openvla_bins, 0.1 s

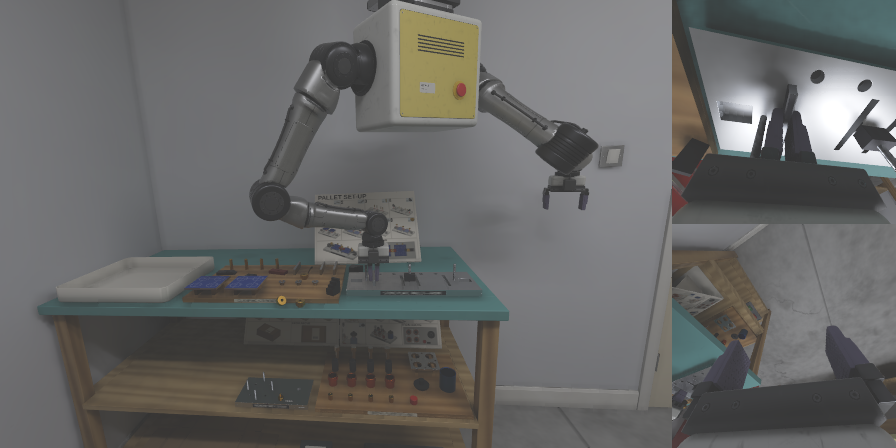R 789 -63 1094, 4 98 20, 93 4 -37, 94. L 121 166 1014, 4 98 20, 99 -2 -11, 8. Base. Camera 1228, -4 -98 -20

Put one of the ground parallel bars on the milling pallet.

128 128 128 128 128 128 255 128 128 128 128 128 128 62 128 128 128
